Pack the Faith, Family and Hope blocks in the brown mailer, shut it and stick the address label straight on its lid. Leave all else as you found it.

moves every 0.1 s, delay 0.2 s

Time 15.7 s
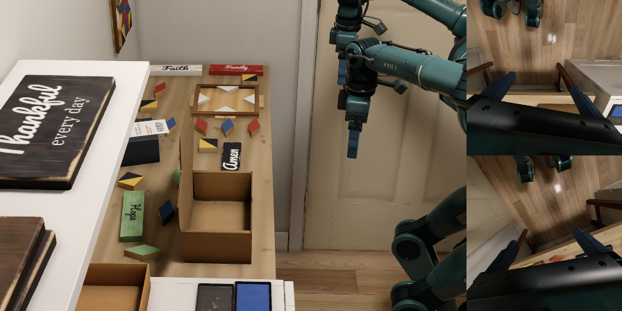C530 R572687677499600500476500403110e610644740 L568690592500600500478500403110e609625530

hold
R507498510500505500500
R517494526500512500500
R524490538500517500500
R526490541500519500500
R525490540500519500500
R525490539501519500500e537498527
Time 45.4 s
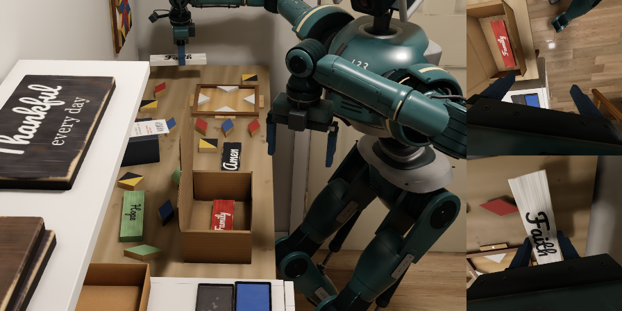C530 R457717767499600506488494599050e531664767 L534676552500600500593500464110e598639517

R520492446499483499500
R520494446499482499500e501503501
R519494445498481499500
R517494445498480499500
R516495445499480499500
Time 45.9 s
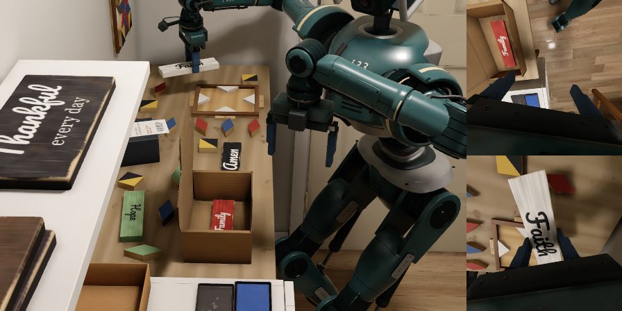C530 R467712739498600506459494591050e536663768 L534676552500600500593500464110e598639517

R516495445499480498500
R516495446499480498500
R515495446499480499500
R515496447499481499500
R514496446499481499500
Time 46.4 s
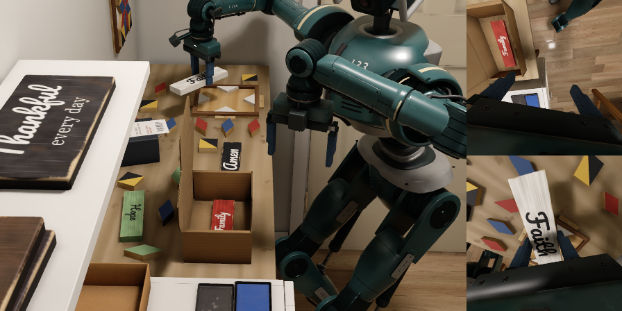C530 R477709708499600504426497567050e524665763 L534676552500600500593500464110e598639517

R514496446499481499500
R514496445498480499500e459505469
R513496445498481499500e460503466
R513496445499482500500e460502460
R512497445499483500500
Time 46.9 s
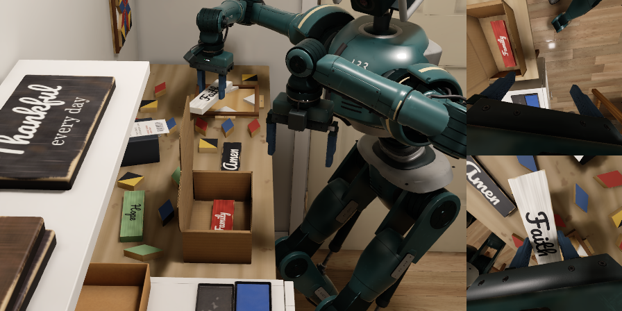C530 R484707681499600502408499540050e507669752 L534676552500600500593500464110e598639517

R512497445499484499500
R511497444499484499500e469493448
R510497443499486499500e474489447
R508498444499490500500e480486447 Le500499500
R507499444499494500500e485485446
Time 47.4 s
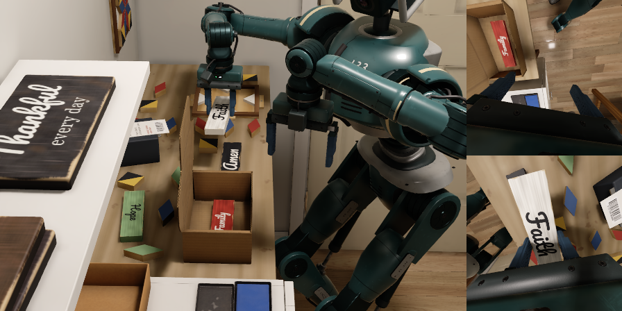C530 R490705651500600501401500510050e488669727 L534676552500600500593500464110e598639517

R506499444499497500500e489490446
R505499443e494493443
R502501444
R500501443
R499501443
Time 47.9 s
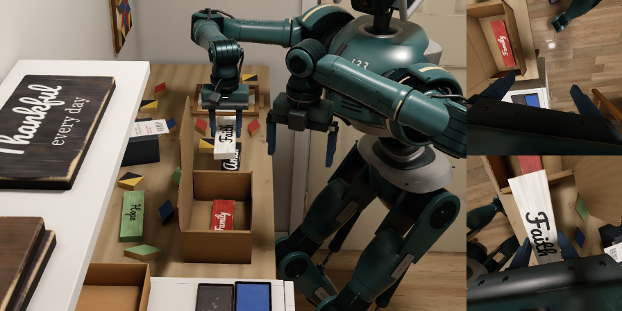C530 R494705621500600501400500502050e481662697 L534677552500600500593500465110e598639517

R498503443
R495504444
R494504444
R494505445
R494505450
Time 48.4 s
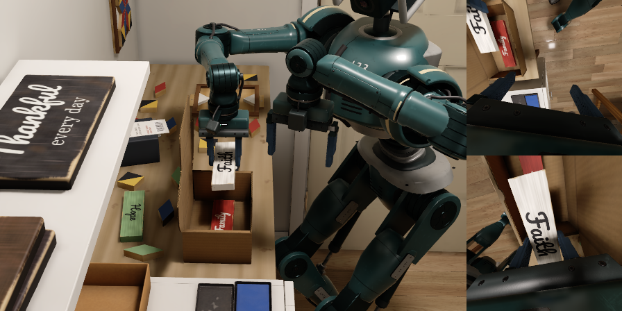C530 R493706591500600501400500502050e485661667 L534676552500600500593500464110e598640517

R495503469499500500500
hold
R498499500
hold
R500503500
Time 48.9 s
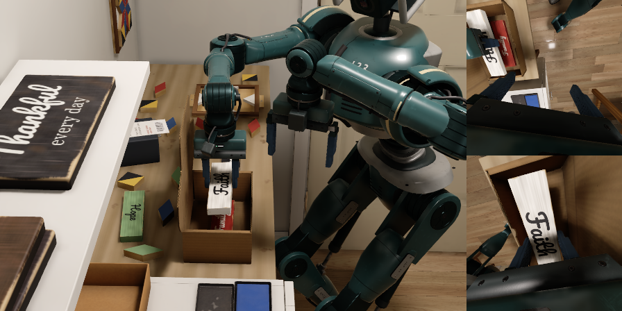C530 R492707574500600500400500502050e495661649 L534676552500600500593500464110e598640517

R500520500
R501537499
R502543499
R501539500
R500530500
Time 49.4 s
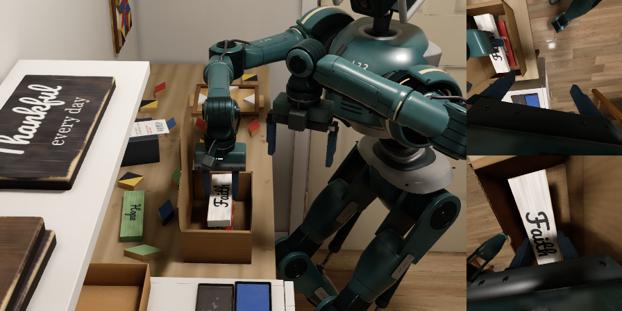C530 R492718574500600500400500502050e495665649 L534676552500600500593500464110e598640517

R500520500
R501510500
hold
hold
hold
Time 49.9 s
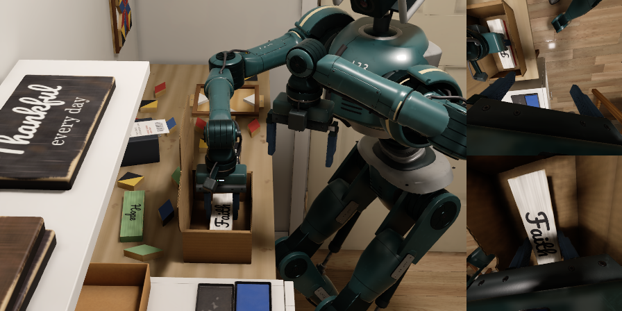C530 R492729574499600500400499502049e495672649 L534676552500600500593500464110e598640517

R500502500500500499515
hold
hold
R500499500
hold
hold
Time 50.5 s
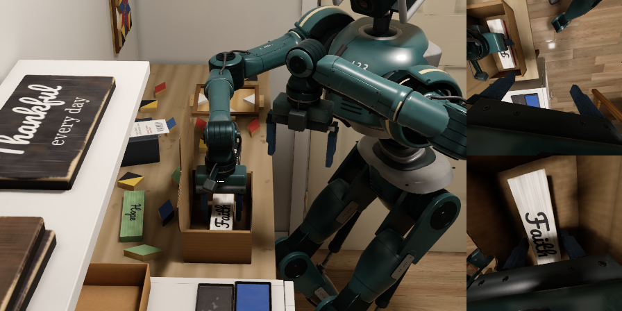C530 R492730574500600500400500502064e495673649 L534676552500600500593500464110e598640517

R500488501
R500467503
R501454511
R503454523
R503463536
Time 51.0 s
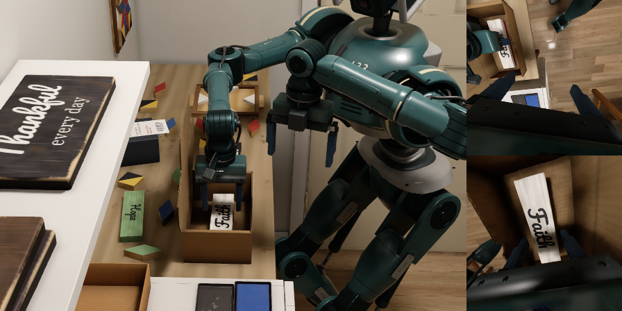C530 R492721575500600500400500502064e494670650 L534676552500600500593500464110e598640517

R503474547
R504484553501500500500
R504490556501499500500
R503493556
R500496557500499500500
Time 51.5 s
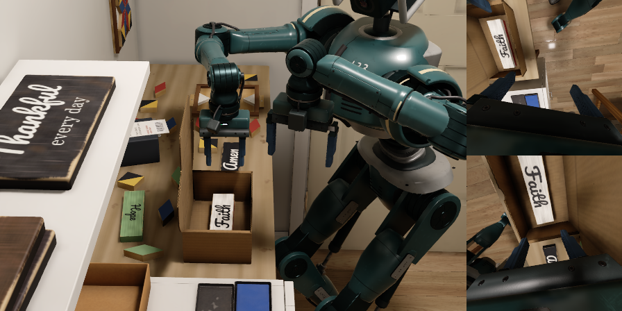C530 R494705597500600500400500502064e485661668 L534676552500600500593500464110e598640517

R494498555501498500500
R485500553501498499500
R474501548501498499500
R464501542500498499500
R456502531500497500500
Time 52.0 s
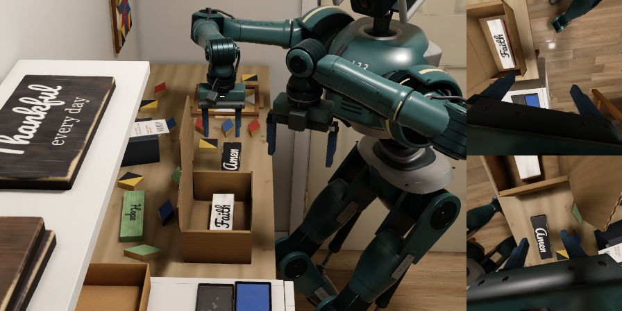C530 R490704626500600500400500499064e481662697 L534676552500600500593500464110e598640517

R450504519501497500500
R447507506501498500500
R447510493500498500500
R449511481
R452512472500498501500
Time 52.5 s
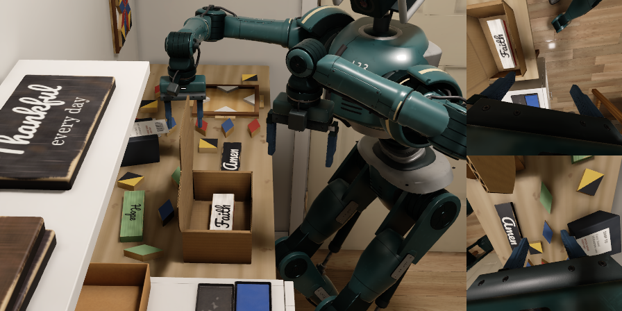C530 R465705637500600500400500495064e482664710 L534676552500600500593500465110e598640517

R457512465500498501500
R461512461500498501500
R472509468
R487504483
hold
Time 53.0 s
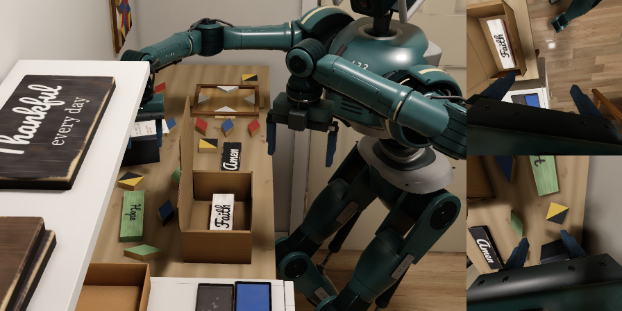C530 R442711621501600500400501491064e481666687 L534676552500600500593500464110e598640517

hold
hold
hold
hold
B501504500
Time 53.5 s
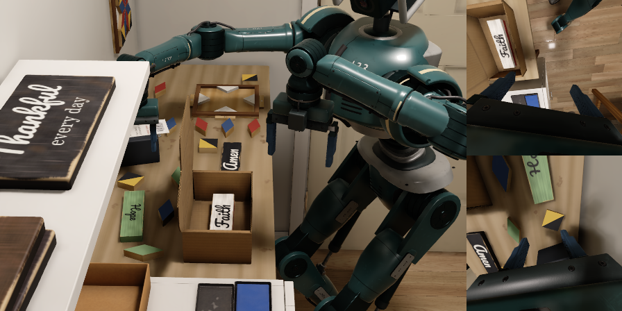C530 R440712619500600500400500491064e481665681 L534676552500600500593500464110e598640517

B505510500
B509518500
B512524500
B514529500
B516532500
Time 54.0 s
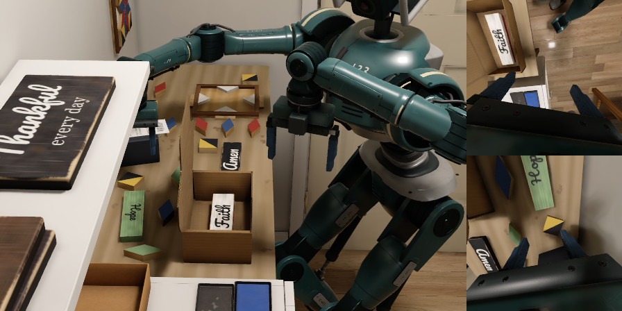C530 R440712613500600500400500491064e481665677 L533676546500600500593500465110e598640513

B516534501
B516534501
B515532500
B514527500
B511522500
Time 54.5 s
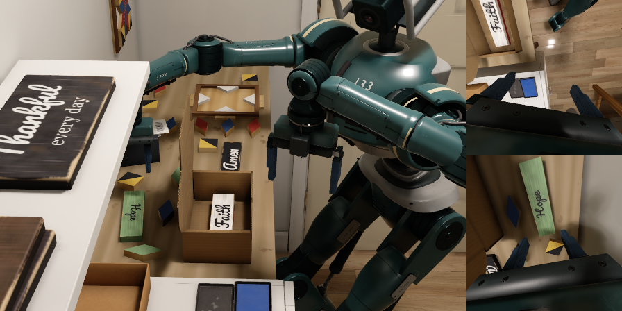C530 R439712592500600500400500491064e481665654 L533676525500600500594500465110e597640490

B507515500
B504508500
hold
hold
hold
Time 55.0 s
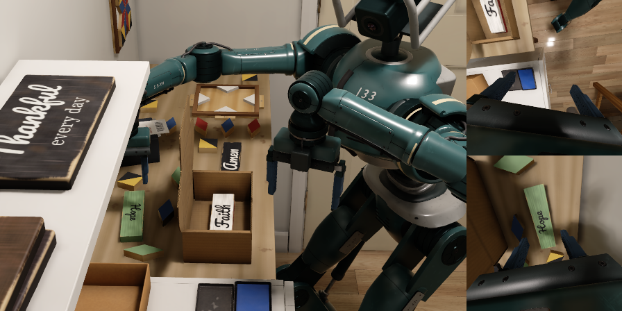C530 R439712584500600500400500491064e480665646 L533676517500600500594500465110e597640482

hold
hold
hold
R501519503
R502538505
R502546504
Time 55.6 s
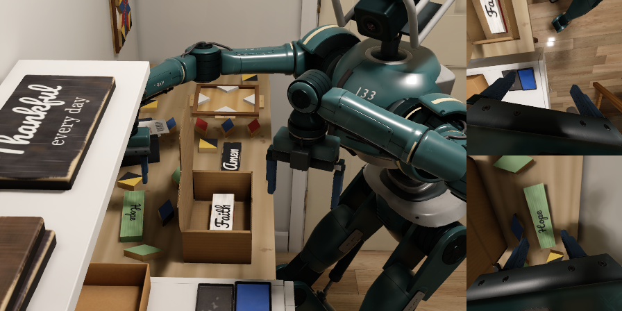C530 R439712584500600500400500491064e480665646 L533676517500600500594500465110e597640482

R501541501
R501533500
R501524500
R500512500
hold
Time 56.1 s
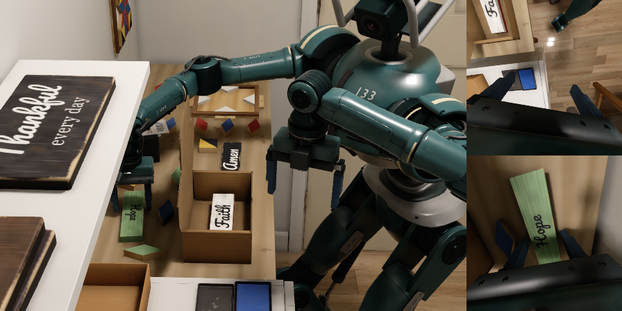C530 R440733586500600500400500491064e480675648 L532676517500600500594500465110e597640482

hold
hold
R500500500500501499460
R500500500500501500460
R500500499500500500460
R500500500500500500460
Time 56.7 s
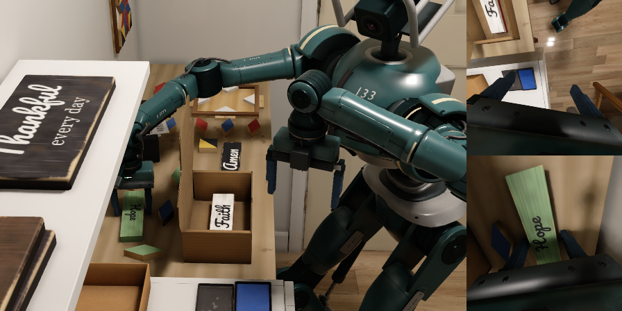C530 R440735585500600500400500492060e480677648 L533676517500600500594500465110e597640482

R500500500500500500490
R500500500500500500490
R500500500500500500490
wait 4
R500486501
R500472503
R499461513
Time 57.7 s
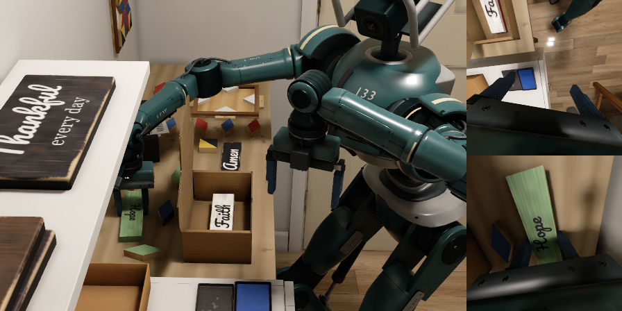C530 R440735585500600500400500491049e480676648 L532676517500600500594500465110e597640482

R499459525500501500500
R499460536
R501464540500501499500
R504467543
R506469543501501500500
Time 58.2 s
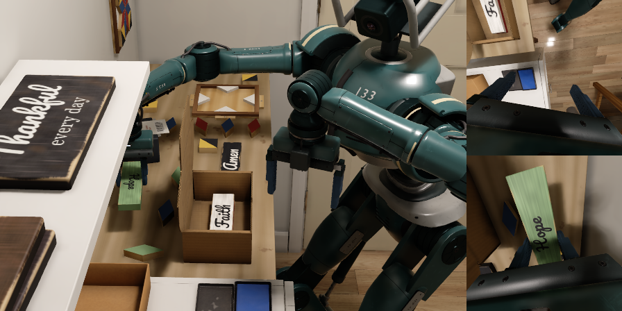C530 R439717595499600500400499492049e479668658 L532676517500600500594500465110e597640482

R508470544
R510471544500501500500
R512471544
R515471543500501499500e514487536
R520472540501501499500e517482535
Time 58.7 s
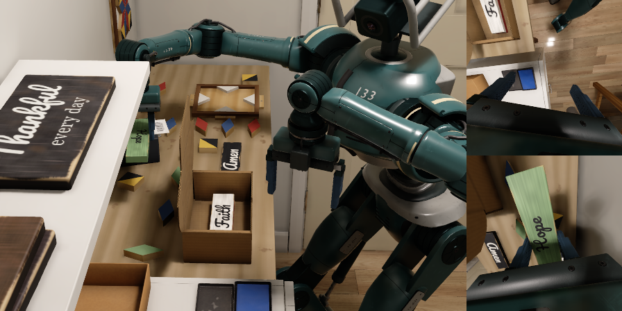C530 R443700618499600500400499494049e482662680 L532676517500600500594500465110e597640482

R524472538501501500500e521480536
R529472534500501500500e522486534
R534473530e522488530
R540475521501501499500e520490525
R545478510501502499500e516492518
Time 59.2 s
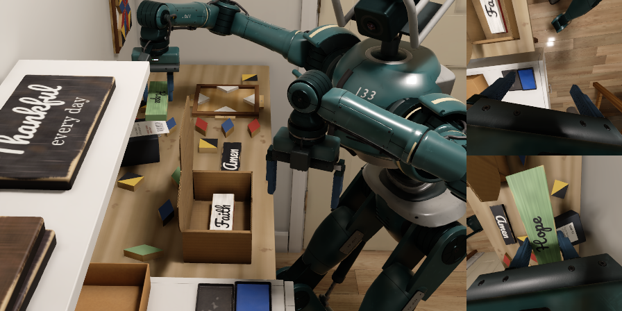C530 R454685639499600500400499496049e492655699 L533676517500600500594500465110e597640482

R547485495
R547491482
R542498470500501499500
R536504461
R529510455500501500500
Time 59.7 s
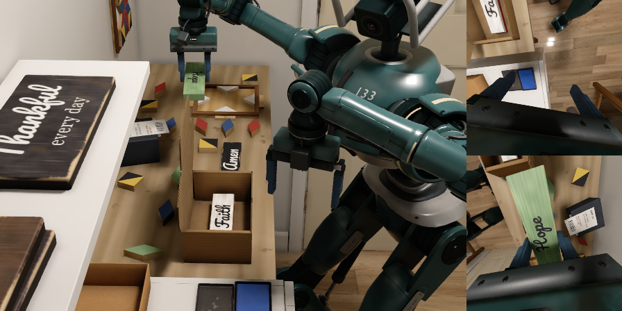C530 R477675642500600500400500498049e498650707 L533676517500600500594500465110e597640482

R523514452e482487466
R518517451
R514519450499501499500
R510521450
R506523450499501500500
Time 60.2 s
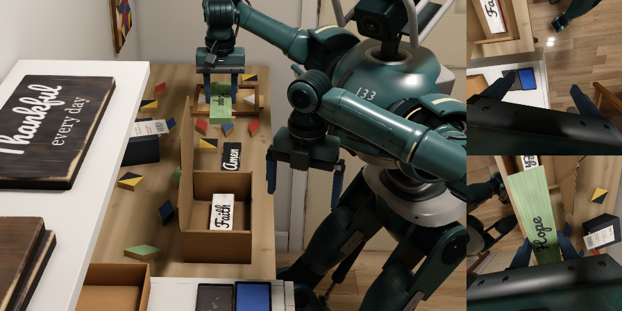C530 R493682617500600501400500499049e488644687 L533676517500600500594500465110e597640482

R502524450
R499525451e490504455
R496527452499501500500e493506455
R494529454e495510456
R492532457499501500500e497513459
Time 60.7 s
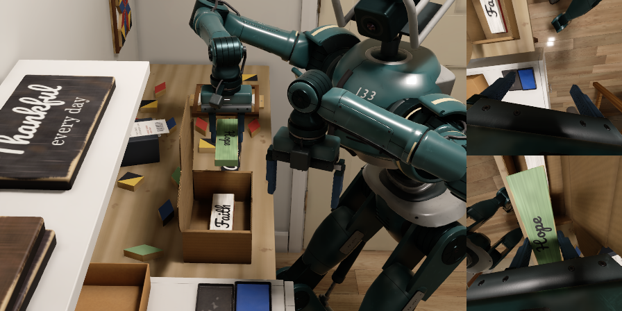C530 R495693594500600501400500500049e483645667 L532676517500600500594500465110e597640482

R491532464499501500500
R494521478
R497508492
hold
hold
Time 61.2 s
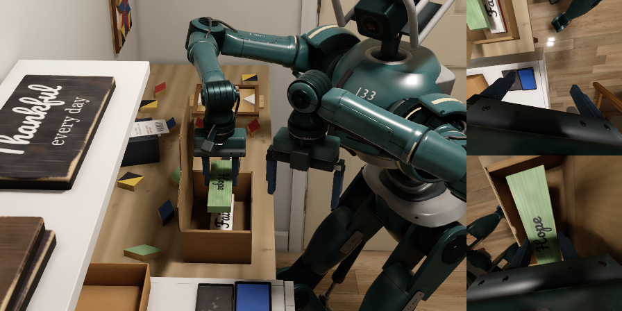C530 R492708574501600500400501502049e482651649 L532676517500600500594500465110e597640482

R502517499
R504533499
R503536499
R501529499
R500522500
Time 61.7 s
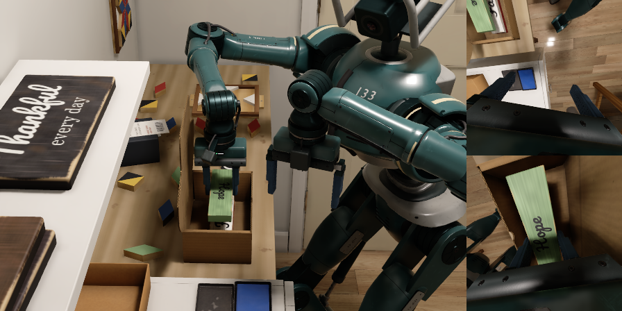C530 R493715574500600500400500502049e481654648 L533676517500600500594500465110e597640482

R500516500
R500508500
R500503500
hold
hold
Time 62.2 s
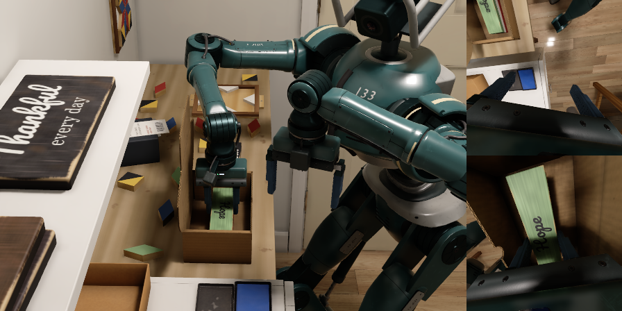C530 R493725574500600500400500502049e480660647 L532676517500600500594500465110e597640482

R500500500501500500515
hold
hold
hold
hold
hold
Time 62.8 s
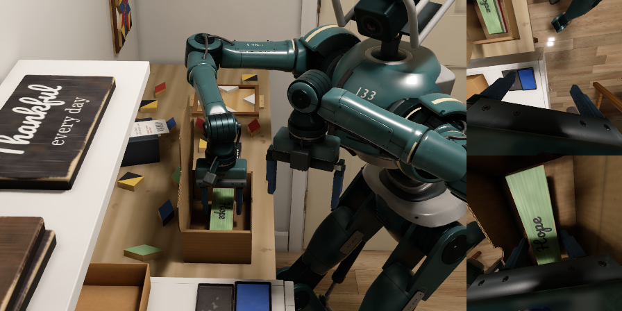C530 R493726574500600501400500502064e480660647 L533676517500600500594500465110e597640482

R500497500
R500483500
R500469501
R501461505
R502459509
R503459514
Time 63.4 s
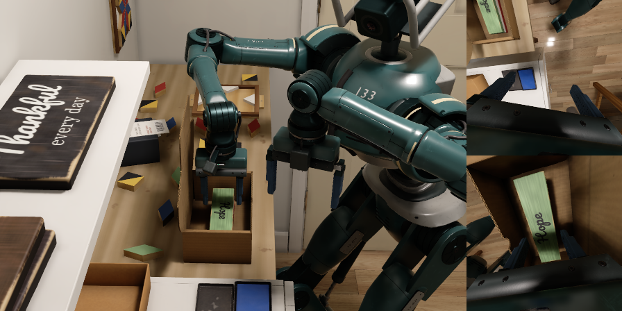C530 R493717574500600500400500502064e481657647 L533676517500600500594500465110e597640482

R505462517
R506464520
R506467521500500500500e505481520
R504479514e504487513
hold
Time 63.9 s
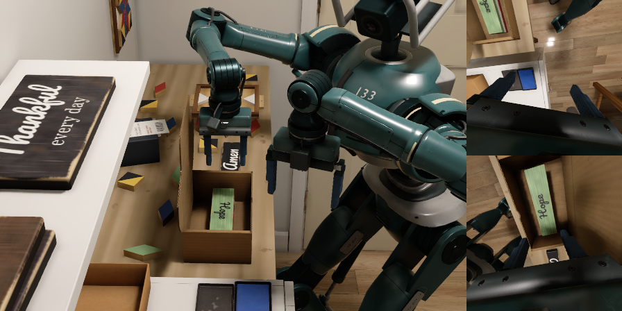C530 R495694584500600500400500502064e483645658 L532676517500600500594500465110e597640482

hold
hold
hold
B499503496
B496508490
B494514482
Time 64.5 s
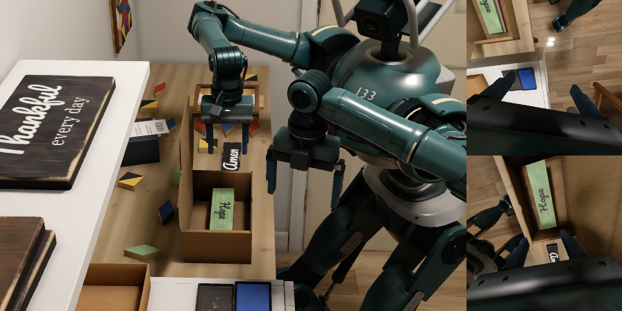C530 R496692585500600500400500502064e483644659 L532676517500600500594500465110e597640482

B492519475
B490525468
B488529463
B487532459
B486535455
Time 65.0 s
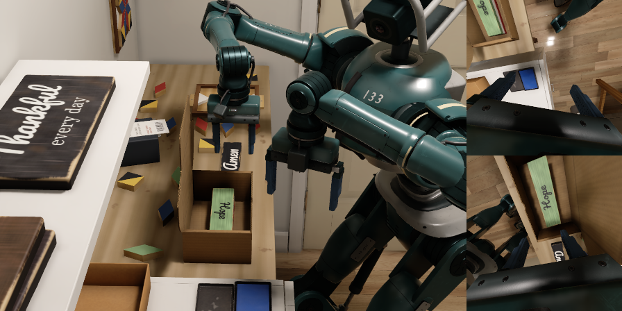C530 R500693586500600500400500509064e493644661 L532676516500600500591500458110e594640476

B486537453
B486537453
B486536453
B486535455
B487533458
